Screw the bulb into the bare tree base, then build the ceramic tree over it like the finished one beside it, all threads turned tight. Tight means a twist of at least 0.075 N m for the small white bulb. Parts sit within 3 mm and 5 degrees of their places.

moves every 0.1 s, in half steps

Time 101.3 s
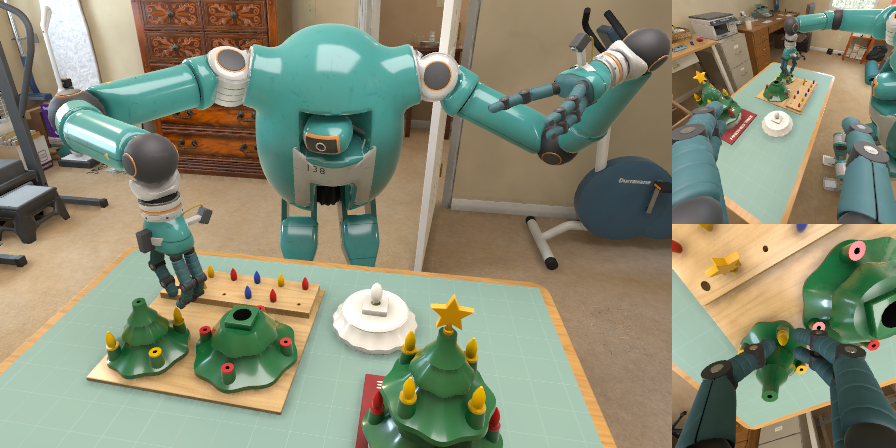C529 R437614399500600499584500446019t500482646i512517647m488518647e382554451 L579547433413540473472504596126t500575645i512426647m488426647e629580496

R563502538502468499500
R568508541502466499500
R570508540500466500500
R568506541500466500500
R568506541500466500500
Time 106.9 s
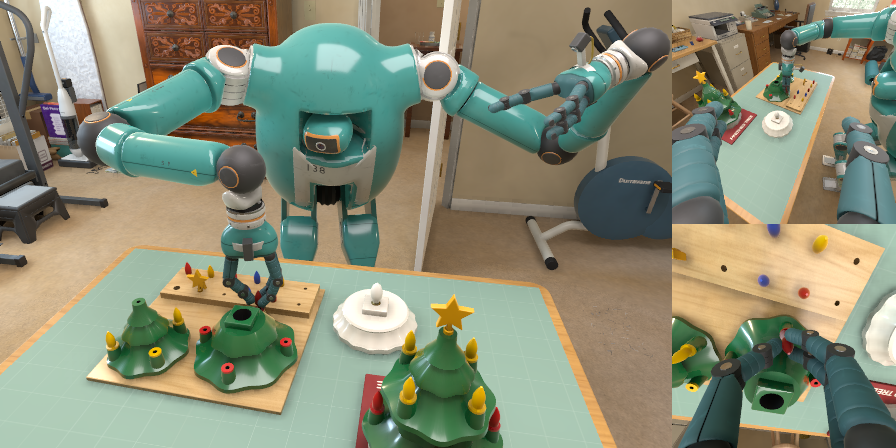C529 R466620404500600500599500515003t500490646i512509647m488511647e399561439 L579547433413540473472504596126t500575645i512426647m488426647e629580497

R500512500
R500512500
R500510500
hold
R500502500
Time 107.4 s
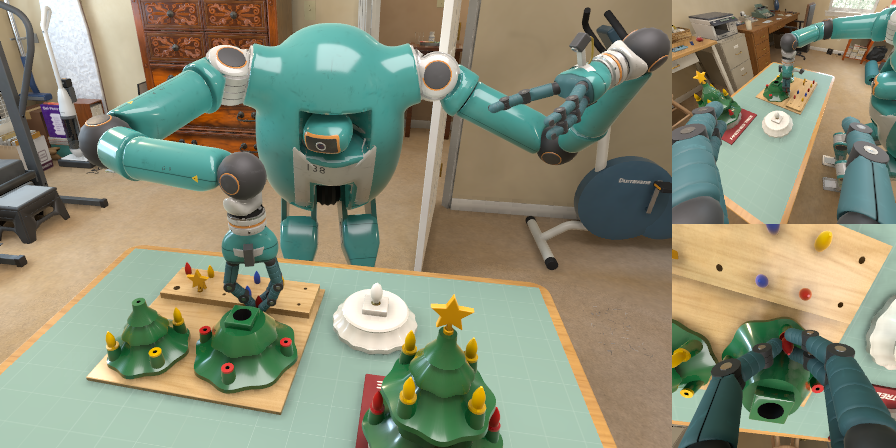C529 R466622404500600500599500515003t500490646i512509647m488511647e400562439 L579547433413540473472504596126t500575645i512426647m488426647e629580497

hold
hold
hold
Rt500502499i500498499
R500502500t500501500i500499500m500499500
Rt500498500i500502500m500502500
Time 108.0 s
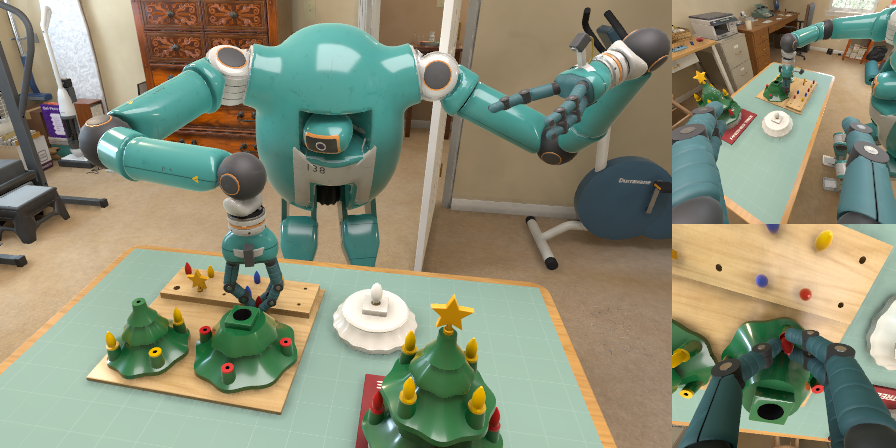C529 R466623404500600500599500515004t500490646i512510647m488511647e400563439 L579547433413540473472504596126t500575645i512426647m488426647e629580497

Rt500497500i500503500m500503500
Rt500496500i500504500m500505500
Rt500493500i500508500m500507500
Rm500505500
Ri500504500m500502500
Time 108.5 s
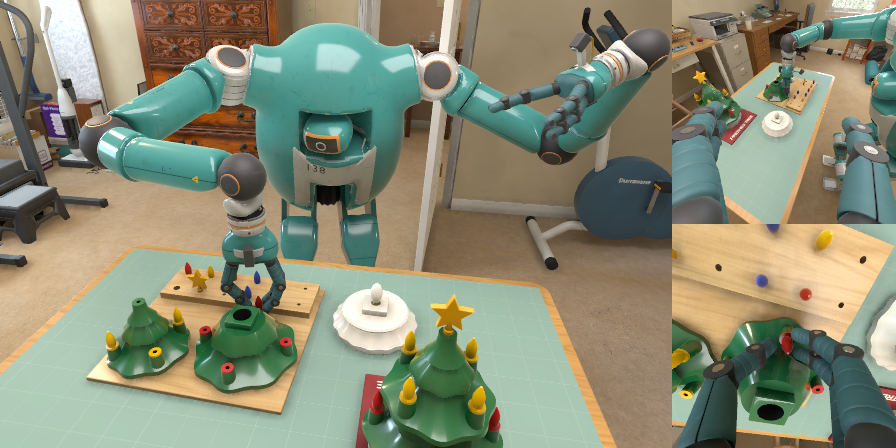C529 R466623404500600500599500515018t500482646i512517647m488518647e400563439 L579547433413540473472504596126t500575645i512426647m488426647e629580497

R500498500
R500488500
R500476500
R500468500
R501464502
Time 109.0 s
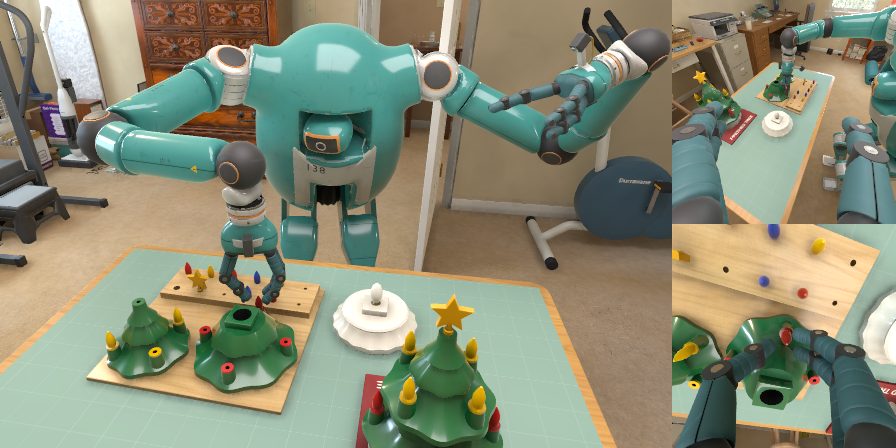C529 R467618404500600500599500515019t500482646i512517647m488517647e399561439 L579547433413540473472504596126t500575645i512426647m488426647e629580497

R506468517500496500500
R510480539500492500500
R516498562500490500500
R520512575500488500500
R521516577503486501500
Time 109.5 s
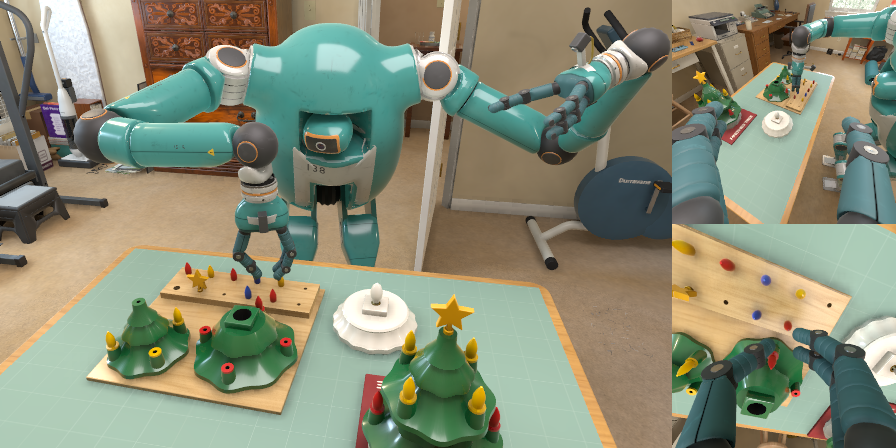C529 R470615417500600499598500522019t500482646i512517647m488517647e398560439 L579547433413540473472504596126t500575645i512426647m488426647e629580497

R519516570503486501500
R515512552500490500500
R509506535500494500500
R504504518
hold
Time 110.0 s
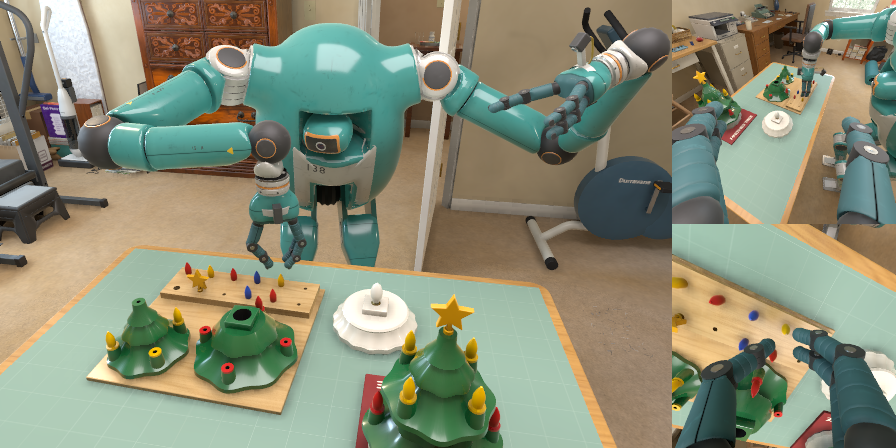C529 R473618429500600500595500530019t500482646i512517647m488517647e399563439 L579547433413540473472504596126t500575645i512426647m488426647e629580497

hold
hold
hold
R500516500e498502501
R501534502e499510503
R500538500
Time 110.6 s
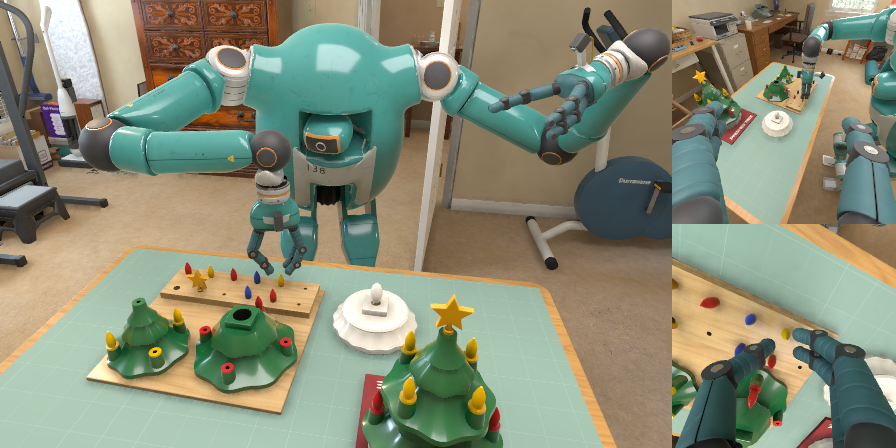C529 R473622430500600500595500530019t500482646i512517647m488517647e399564440 L579547433413540473472504596126t500575645i512426647m488426647e629580497

R500536500
R500530500
R500522500t500505500i500494500m500495500
R500514500t500506500m500494500
R502508499t500506500i500493500m500494500
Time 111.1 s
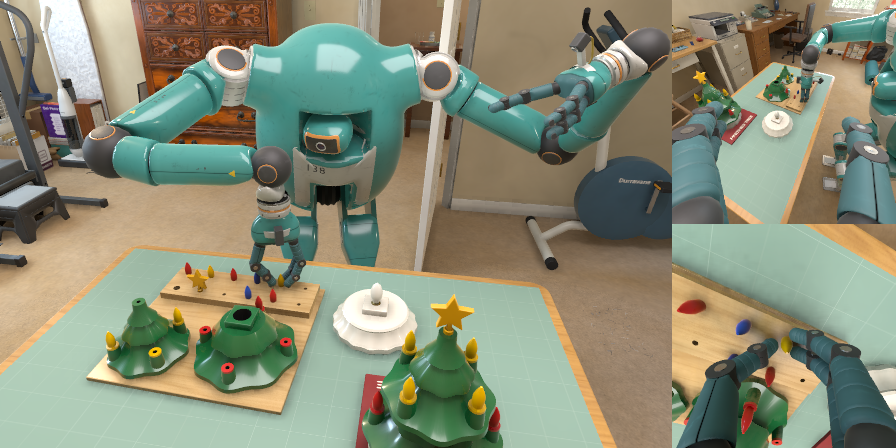C529 R473628429500600500595500530012t500485646i512514647m488514647e399568441 L579547433413540473472504596126t500575645i512426647m488426647e629580496

Rt500506500i500493500m500494500
R500502500t500506500i500493500m500494500
Rt500501499i500493499m500494499
Rt500503499i500497499m500498499
Rt500505497i500496497m500498498
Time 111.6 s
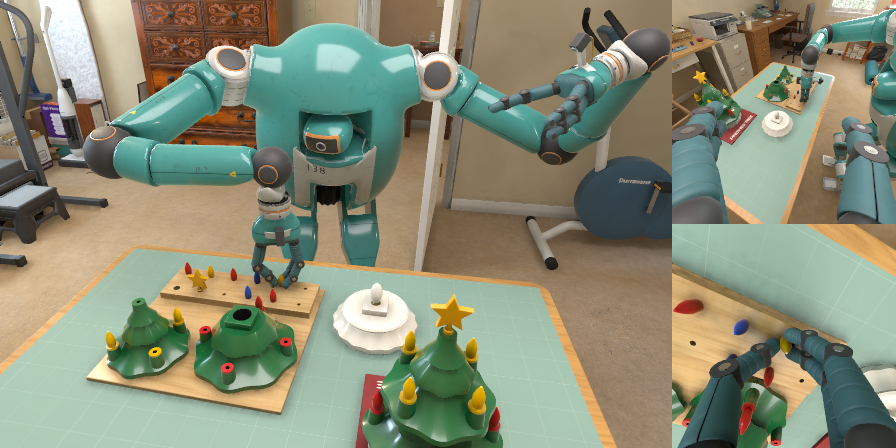C529 R473629429500600500595500530003t500488646i512509648m488508647e399568441 L579547433413540473472504596126t500575645i512426647m488426647e629580496

Ri500497498m500499499
R498498501t500505498
R500486500
R499472496
R489456487
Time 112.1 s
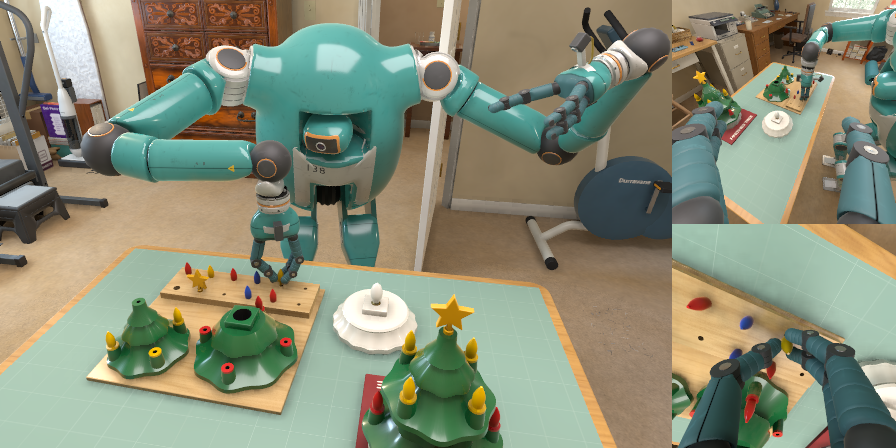C529 R473625429500600500595500530003t500490645i512509647m488509647e399566440 L579547433413540473472504596126t500575645i512426647m488426647e629580496

R479446473
R459458450
R440476427
R431484417
R431486417
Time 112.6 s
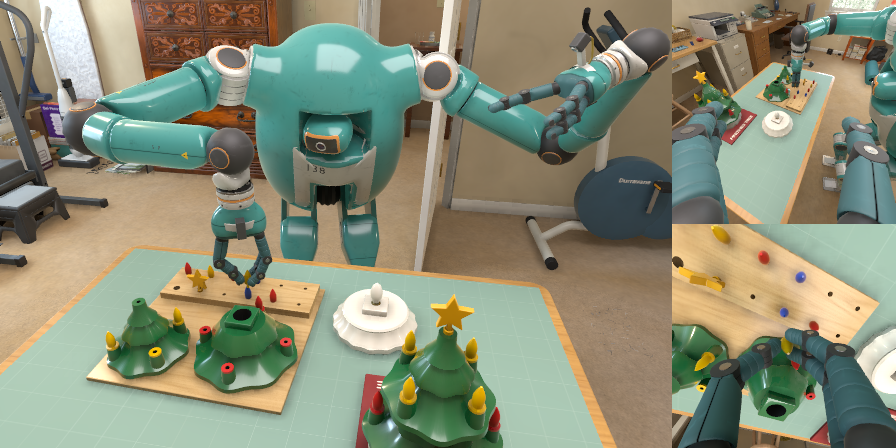C529 R459616411500600501595500530003t500490645i512509647m488509647e391558443 L579547433413540473472504596126t500575645i512426647m488426647e629580496

R433486417500502500500
R433486417
R433486417
R431486417498500501500
R434486421
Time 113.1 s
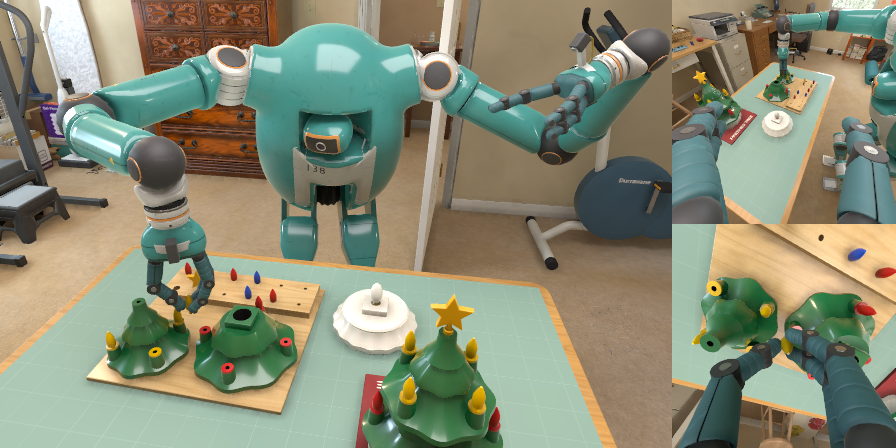C529 R440612388500600501596500529003t500490645i512509647m488509647e389554444 L579547433413540473472504596126t500575645i512426647m488426647e629580496

R440488427
R454490443498500501500
R469492462
R485498480
R496500495
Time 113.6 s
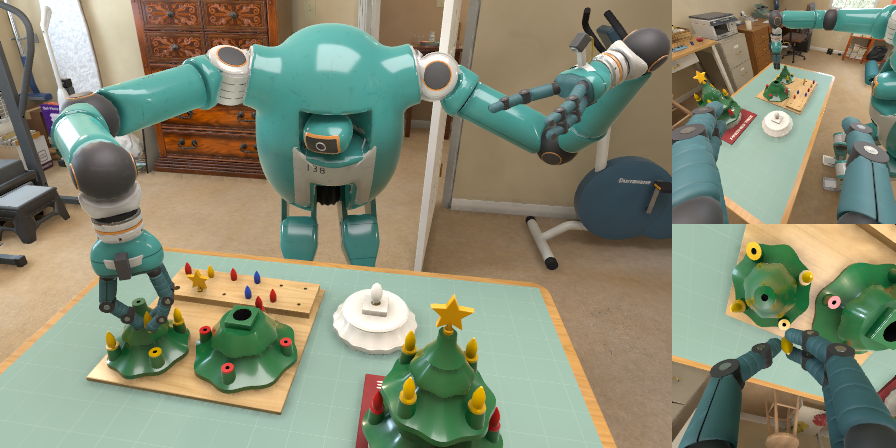C529 R431610377500600501596500529003t500490645i512509647m488509647e393553442 L579547433413540473472504596126t500575645i512426647m488426647e629580496

R500500500
R500500500498502501500
R500500500
hold
hold
R498510501e498496501
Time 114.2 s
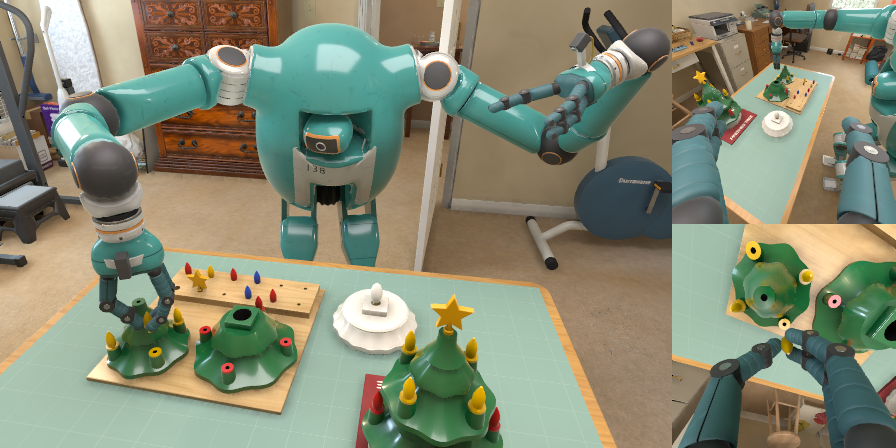C529 R431610377500600500596500528003t500490645i512509647m488509647e392553442 L579547433413540473472504596126t500575645i512426647m488426647e629580496

R498522501
R498528501
R499532503
R499532503
R500530500
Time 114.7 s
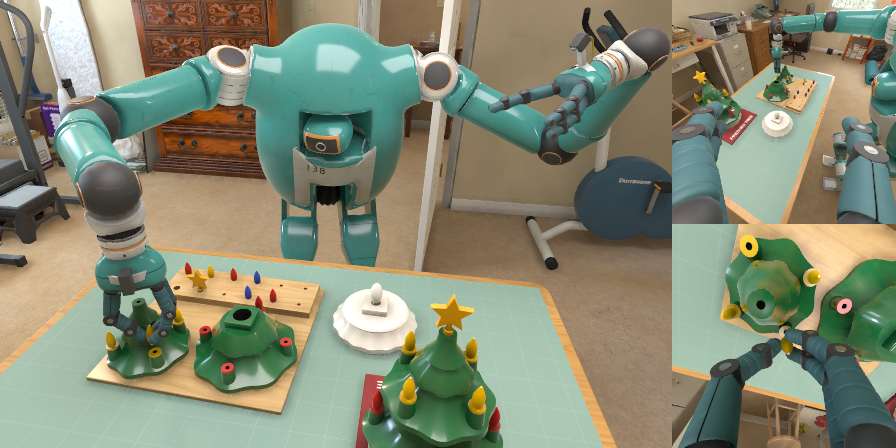C529 R430617378500600500596500528003t500490645i512509647m488509647e392555442 L579547433413540473472504596126t500575645i512426647m488426647e629580496

R500522500
R500514500
R500512500
R500512500
R500508500
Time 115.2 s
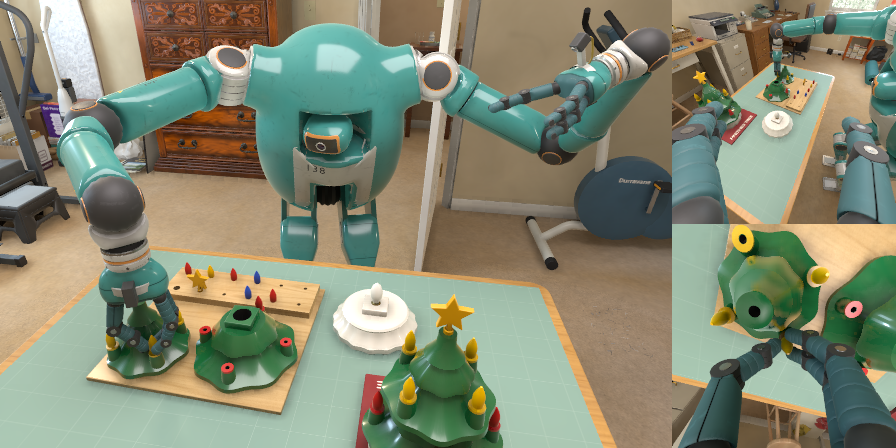C529 R430622378500600500596500528002t500490645i512509647m488509647e392558442 L579547433413540473472504596126t500575645i512426647m488426647e629580496

R500504500
R500502500
hold
hold
R500502500t500502499i500498499
Rt500500499i500499500m500499500
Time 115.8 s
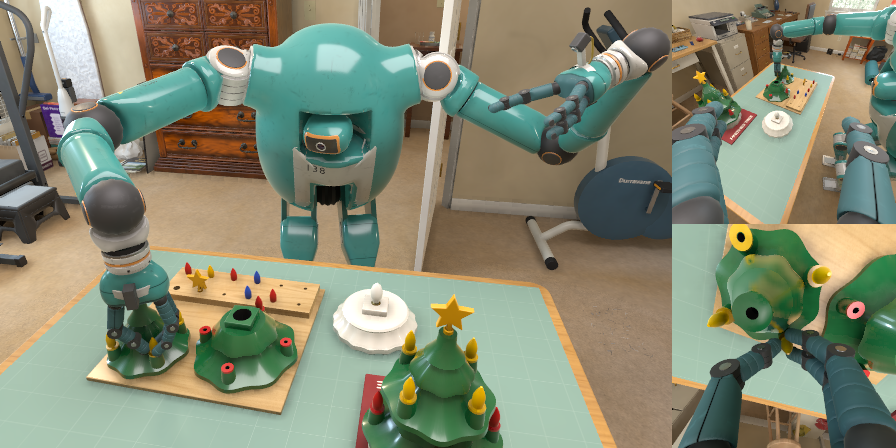C529 R430623378500600500596500528003t500489645i512509647m488509647e393558442 L579547433413540473472504596126t500575645i512426647m488426647e629580496

Rt500498500i500502500m500502500
Rt500497500i500503500m500503500
Rt500496500i500505500m500505500
Rt500494500i500508500m500508500
Ri500507500m500507500
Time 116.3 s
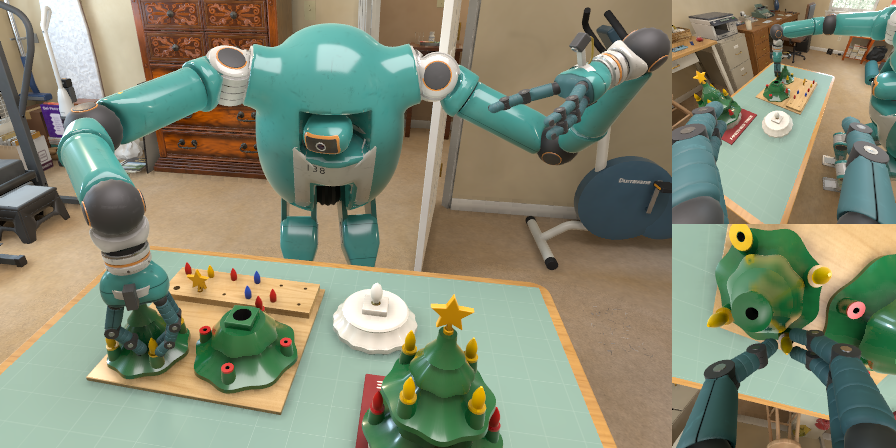C529 R430623378500600500596500528014t500484645i512515647m488515647e393558442 L579547433413540473472504596126t500575645i512426647m488426647e629580496

Ri500504500m500504500
R500498500
R500488500
R500476500
R500468500
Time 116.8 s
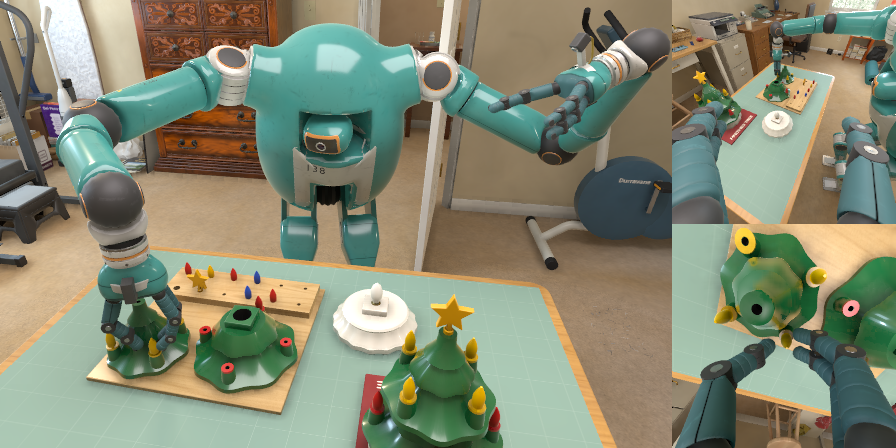C529 R430620378500600500596500528019t500482645i512518647m488517647e392557442 L579547433413540473472504596126t500575645i512426647m488426647e629580496

R500460500
R501444504
R502432512500498500500
R505436541500492500500
R508452571502488499500e458468533
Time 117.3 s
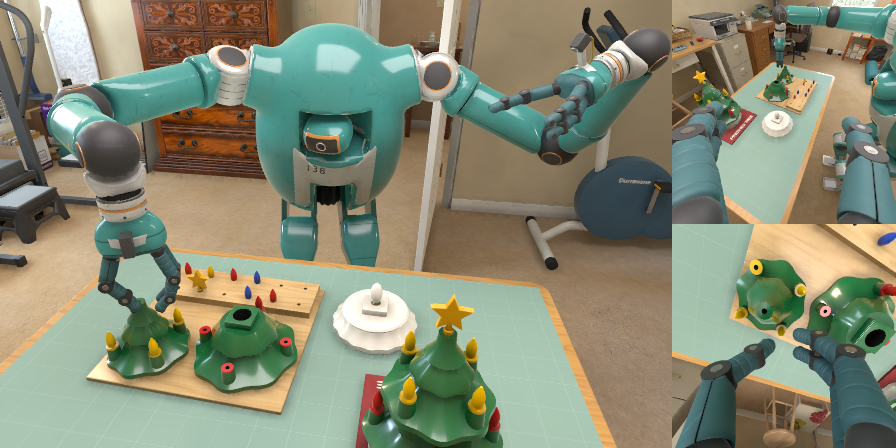C529 R431604384500600499595500532019t500482645i512518647m488517647e389550444 L579547432413540473472504596126t500575645i512426647m488426647e629580496

R509484592502488499500
R509516600500486500500
R512534601500484500500
R511536599503486501500
R511536599503486501500
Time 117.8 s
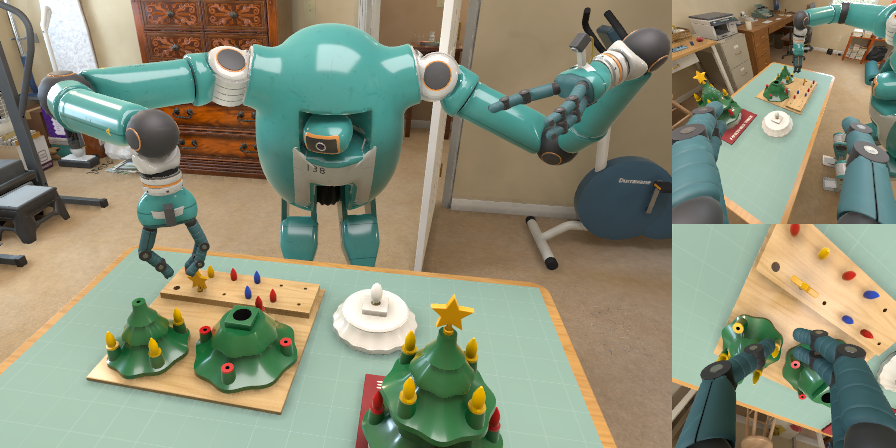C529 R434609411499600499590501544019t500482645i512518647m488517647e376547457 L579547433412540473472504596126t500575645i512426647m488426647e629580496

R511536599502486499500
R510534596502486499500
R510530587502486499500
R508524569502490499500e486488521
R505516547502494499500
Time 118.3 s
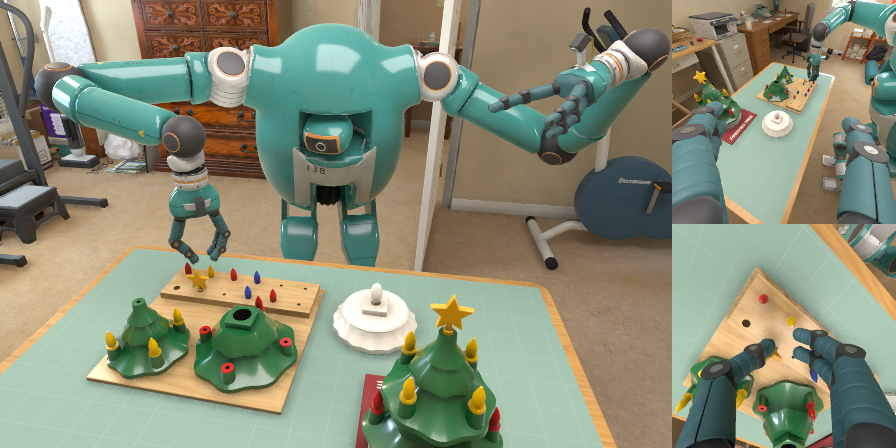C529 R436617434500600500584500554019t500482645i512518647m488517647e370545466 L579547433413540473472504596126t500575645i512426647m488426647e629580496

R503508522500496500500
hold
hold
R500500500
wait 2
R501516502
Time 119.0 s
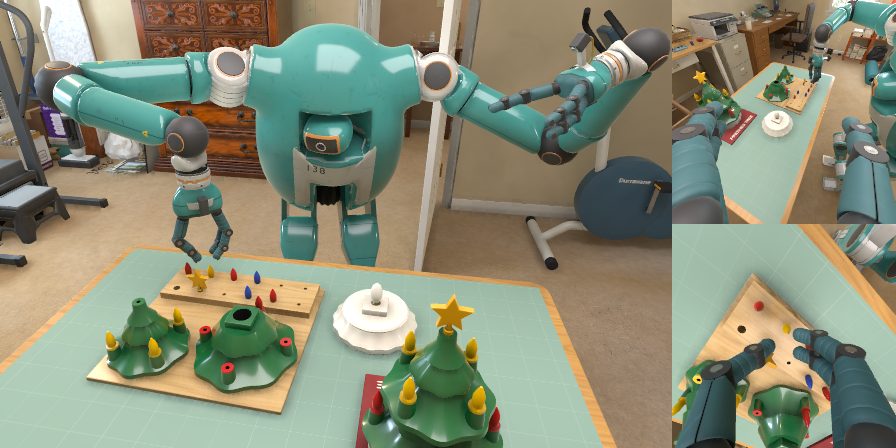C529 R436618436500600500583500555019t500482645i512518647m488517647e369545467 L579547433413540473472504596126t500575645i512426647m488426647e629580496

R501532502
R501538502
R500536500
R500528500
R500520500t500504500i500495500m500496500
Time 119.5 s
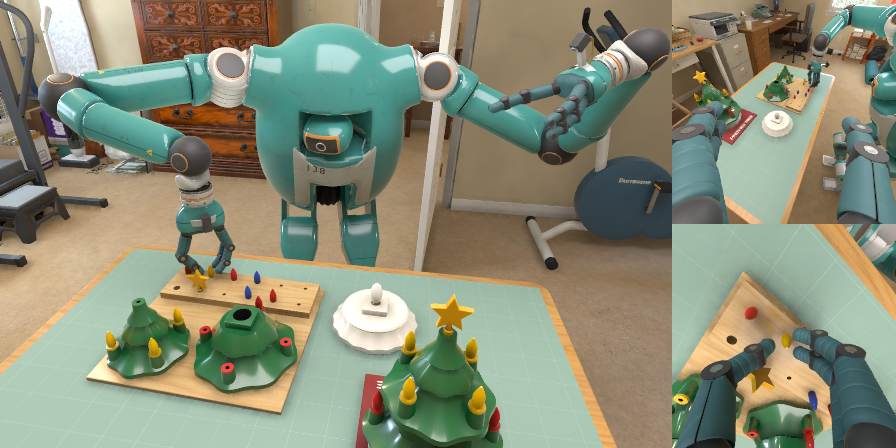C529 R437627436500600500583500555019t500482645i512518647m488517647e370550466 L579547433413540473472504596126t500575645i512426647m488426647e629580496

R500514500t500505500i500494500m500495500
R500510500t500505500i500494500m500495500
Rt500505500i500494499m500495500
Rt500505500i500494499m500495500
Rt500505500i500494500m500495500
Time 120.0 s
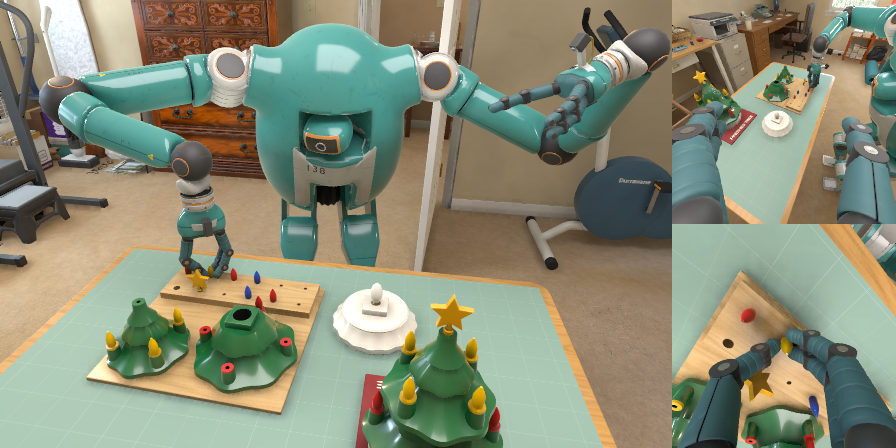C529 R437629436500600500583500556004t500489646i512510647m488510647e370551466 L579547433413540473472504596126t500575645i512426647m488426647e629580496

Rt500500499i500499500m500494500
Rt500499500m500494500
Rt500505498i500497498m500497498
R500498500m500499498
R500488500i500497499
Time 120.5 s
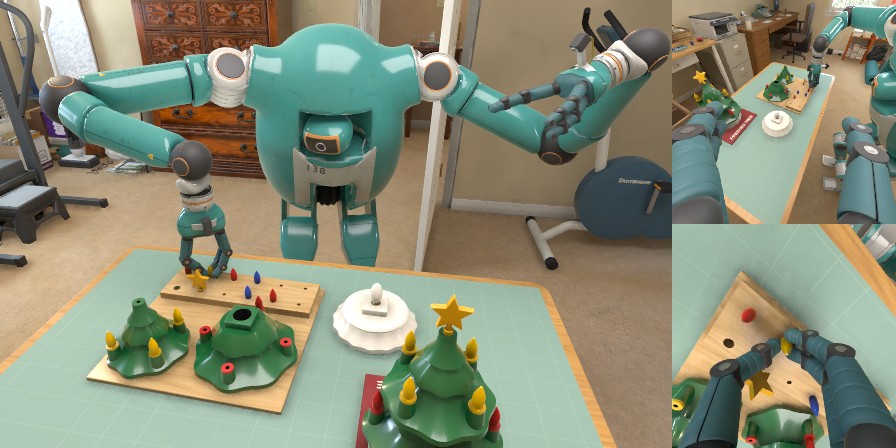C529 R437629436500600500583500555003t500489646i512509647m488509647e370551466 L579547433413540473472504596126t500575645i512426647m488426647e629580496

R499472498m500498499
R497454497
R494444489500496500500
R483444466500490500500
R469452443500484500500
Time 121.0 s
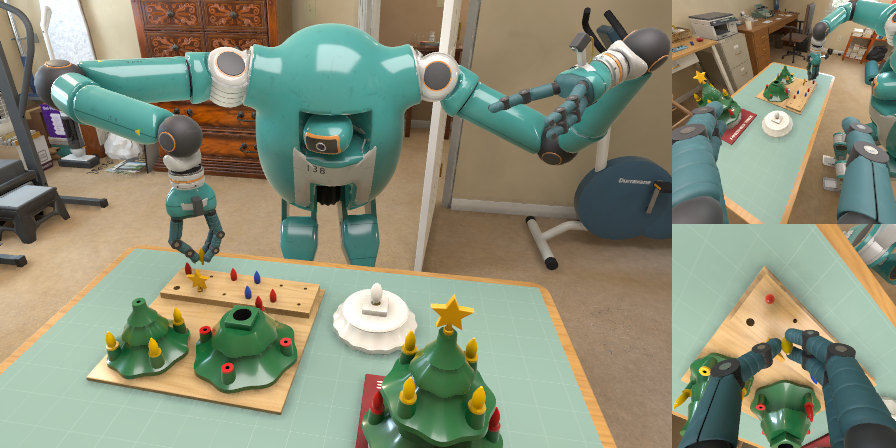C529 R435617433500600500581500558003t500490645i512509647m488509647e369544467 L579547433413540473472504596126t500575645i512426647m488426647e629580496

R460468429500480500500
R456484422500478500500
R454492418500478500500
R456492417500478500500
R459492425498478501500
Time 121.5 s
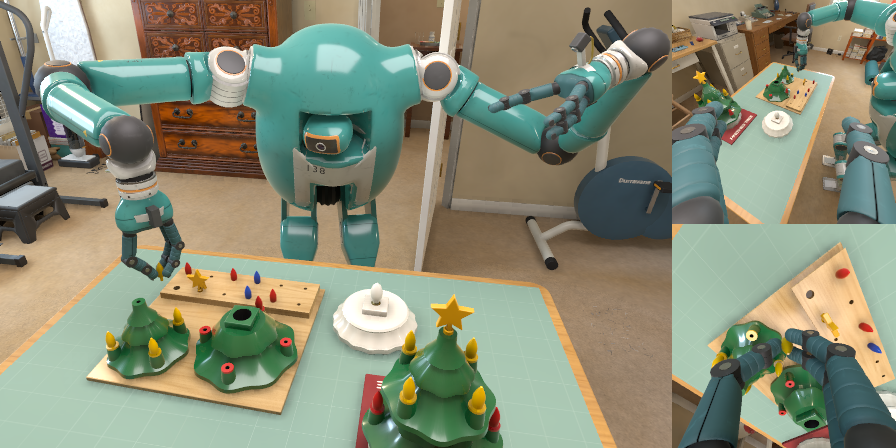C529 R422611409500600501566499575003t500490645i512509647m488509647e371544465 L579547433413540473472504596126t500575645i512426647m488426647e629580496

R461494433498480501500
R471494449498486501500
R481496466498490501500
R490498482
hold
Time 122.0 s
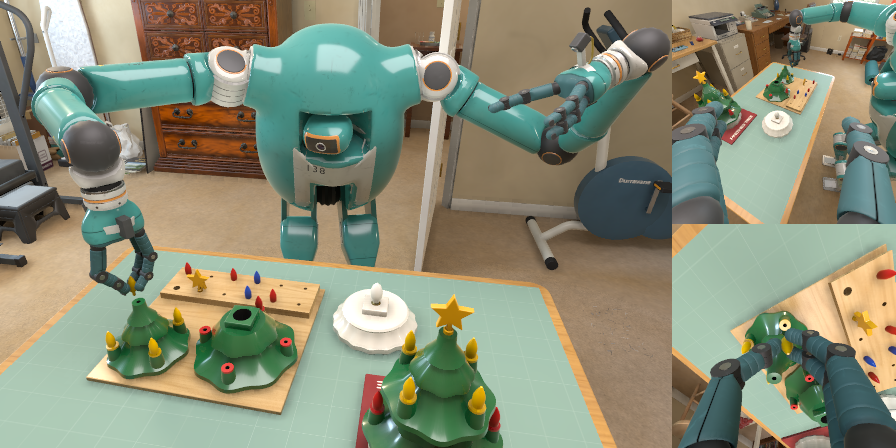C529 R416610399500600500558500581003t500490645i512509647m488509647e373546461 L579547433413540473472504596126t500575645i512426647m488426647e629580496

hold
hold
hold
R500512500e500496500
R498522501
R497528499
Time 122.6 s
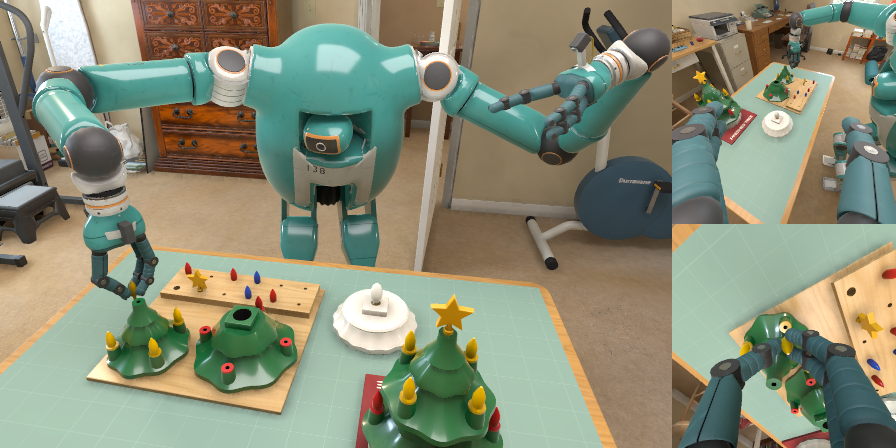C529 R416613399500600500558500581003t500490645i512509647m488509647e373546461 L579547433413540473472504596126t500575645i512426647m488426647e629580496

R497532499
R499530498
R500528500
R500522500
R500514500
